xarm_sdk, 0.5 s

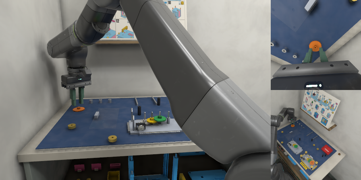R 434 560 844, 4 9 -100, -90 43 1, 24. Base. Camera -165 143 1074, 94 25 -25, 26 -97 0
arm.set_servo_cartesian([434.2, 560.4, 844.1, 179.6, 5.6, -115.3])
arm.set_gripper_position(183)
base.move(0.0, 0.0, 0.0)

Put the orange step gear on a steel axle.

arm.set_servo_cartesian([434.8, 558.1, 831.0, 179.6, 5.6, -115.3])
